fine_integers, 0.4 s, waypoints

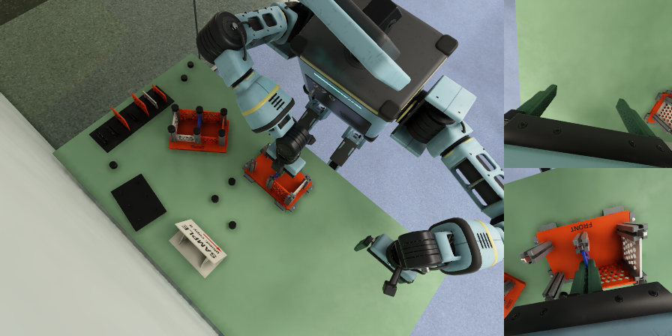R 383 11 70, 0 0 -100, 0 100 0, 3. L 439 385 152, 0 0 -100, 0 -100 0, 110. Base. Camera 799 163 1028, -34 -21 -91, -67 74 8
38334,1051,6998,73,31385,-32,296,43898,38511,15171,31404,17,5,11000,0,0,0

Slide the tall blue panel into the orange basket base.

38218,970,6600,73,31470,1,0,43872,38508,15186,31402,17,11,11000,-5,-4,1
